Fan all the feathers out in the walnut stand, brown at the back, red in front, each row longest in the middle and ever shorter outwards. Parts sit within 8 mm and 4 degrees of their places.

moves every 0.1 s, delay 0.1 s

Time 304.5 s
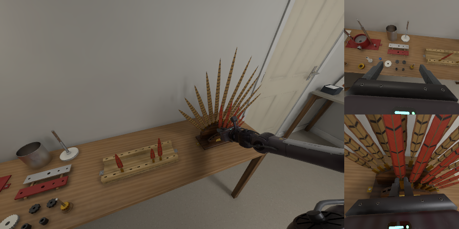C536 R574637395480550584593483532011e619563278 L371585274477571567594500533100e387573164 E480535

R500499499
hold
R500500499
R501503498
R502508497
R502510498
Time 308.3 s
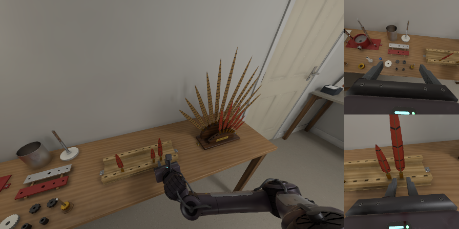C536 R486651351472550582595500533026e586613289 L372585274477571567594500533100e388573165 E480535

R495504516
R498502509
hold
hold
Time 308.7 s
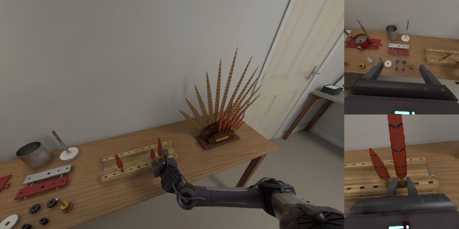C536 R483653356472550582595500533026e582614290 L372585273477571567594500533100e388573164 E480535

hold
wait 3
R502499499
hold
R502500500
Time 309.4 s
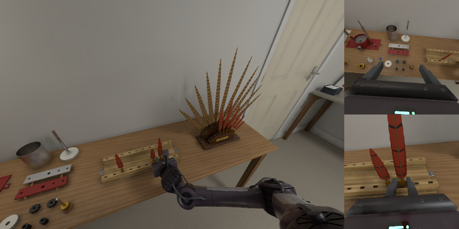C536 R484653356472550582594500533026e583614290 L372585273477571567594500533100e388573164 E480535

hold
hold
R501499499500500500481
hold
hold
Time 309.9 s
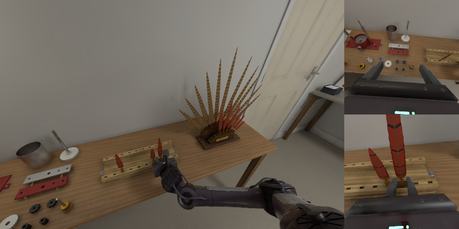C536 R484653356472550582595500533026e583614290 L372585273477571567594500533100e388573164 E480535

hold
hold
hold
R500495499500500500496
R500487499500500500504
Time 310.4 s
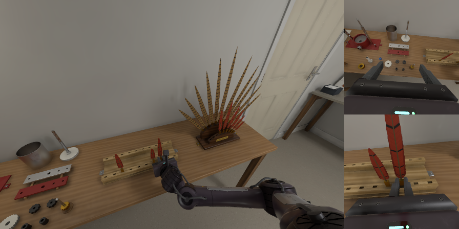C536 R484653356472550582595500533011e583614290 L371585273477571567594500533100e388573164 E480535

R501478498
R501470497
R505471490
R511479479
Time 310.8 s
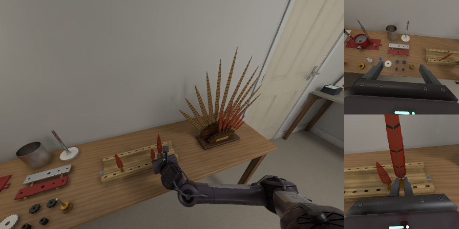C536 R484644356472550582595500533011e584612291 L371585273477571567594500533100e388573164 E480535

R519488479500500499500
R529493493501500498500
R539496508501500496500
R546496518502500495500
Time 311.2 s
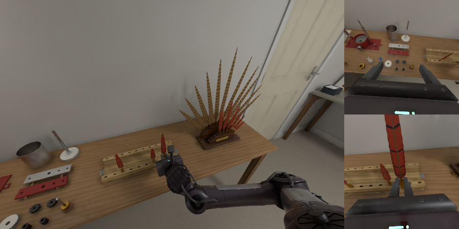C536 R492638350472550582594498533011e591607291 L372585273477571567594500533100e388573164 E480535

R550495522502500495500
R551495524502500494500
R551495524502500494500
R550496524502500494500
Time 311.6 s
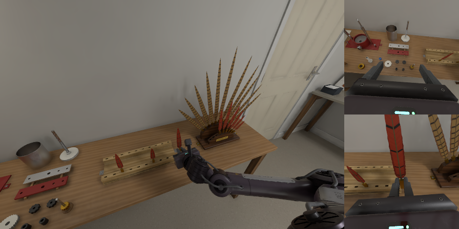C536 R515636360477550584594488533011e611587283 L371585273477571567594500533100e387573164 E480535

R550496524502500494500
R551496524502501494500
R551495524502501494500
R550494524502500494500
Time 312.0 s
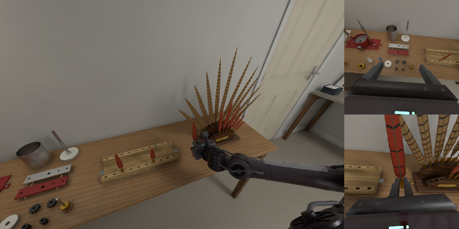C536 R537634370482549585592478532011e618569280 L371585273477571567594500533100e387573164 E480535

R551495524502500494500
R551496524502500494500
R545496524502500494500
R535497523501501495500
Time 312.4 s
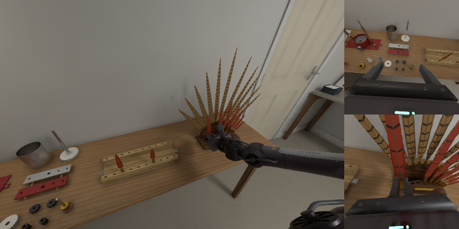C536 R556633380486548586590471531011e620560277 L371585273477571567594500533100e387573164 E480535

R521500523501501497500
R506504522
R499507517
R500508509
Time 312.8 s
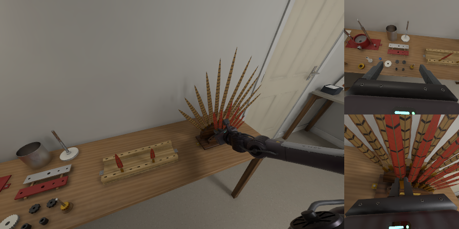C536 R566633390489548587589466531011e619563278 L371585274477571567594500533100e387573164 E480535

R502506502
R501503499
hold
hold
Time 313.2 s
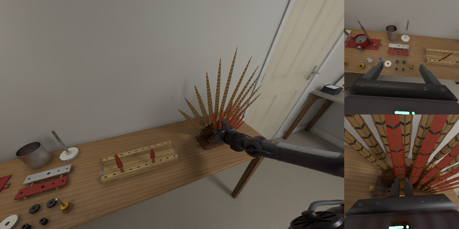C536 R567636393489548587589466530011e618567279 L371585273477571567594500533100e387573164 E480535

R500499499
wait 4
R500499498
R500500498
R501502498
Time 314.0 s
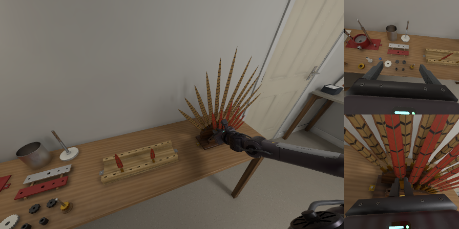C536 R567636392489548587589466530011e618567279 L371585273477571567594500533100e387573164 E480535

R501504499
R502505500
R503506500
hold
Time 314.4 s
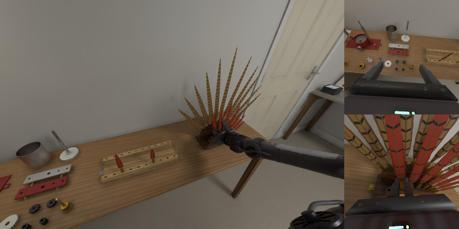C536 R567638393489548587589466530011e618568279 L371585273477571567594500533100e387573164 E480535

hold
hold
R501503499
R503508499
R503510500
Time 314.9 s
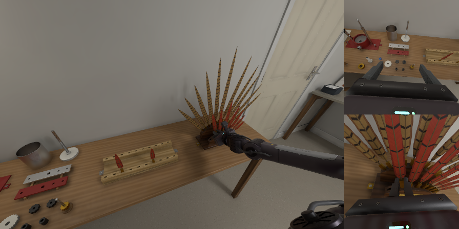C536 R568640393489548587589466530011e618569280 L371585273477571567594500533100e387573164 E480535

R503510499
R501506499
R500504499500499500510
R500501498499500500504
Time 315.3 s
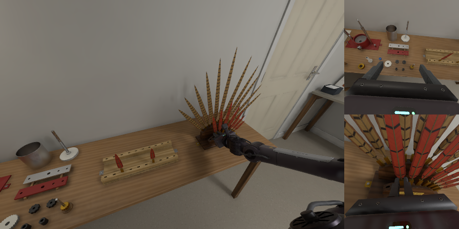C536 R569644393489547587589465530011e617571280 L371585273477571567594500533100e387573164 E480535

R500501498499500500500
hold
R501499498
R503497492
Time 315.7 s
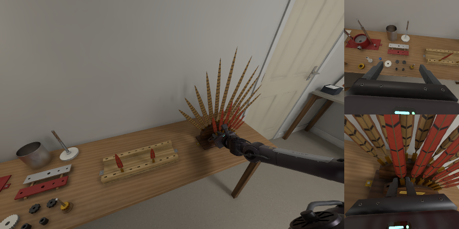C536 R569644393488548587589466531021e618571280 L371585273477571567594500533100e387573164 E480535

R503496484
R500494476500500501500
R493494471500500502511
R477497472500500502500
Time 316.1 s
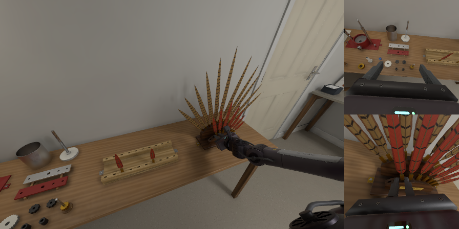C536 R569643387488548587589466531015e619565278 L371585273477571567594500533100e387573164 E480535

R462501476499500503500
R454503478499500504500
R451502478499500504500
R451502477498500504500
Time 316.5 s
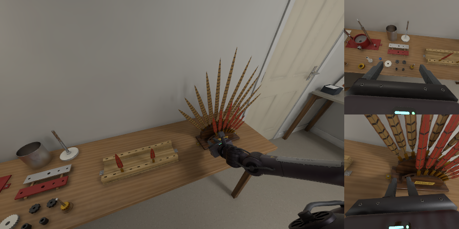C536 R555643376486548586590471531026e619567278 L371585274477571567594500533100e387573164 E480535

R451502477499500504500
R451503477499500504500
R451503477499500505500e483538507
R451502478499499505500
